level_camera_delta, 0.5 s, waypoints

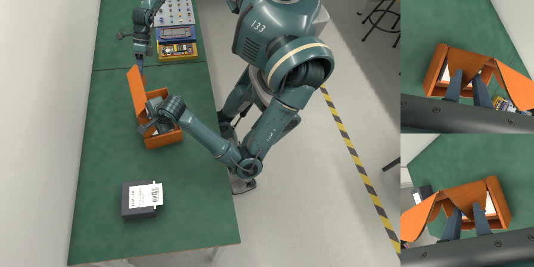R -238 761 727, -14 81 -57, -10 56 82, 22. L -170 762 511, -45 82 36, -40 -55 73, 20. Base. Camera 952, 0 86 51, 100 0 0

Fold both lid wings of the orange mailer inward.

R532524506487503526494 L528523514495498529495 B500500500
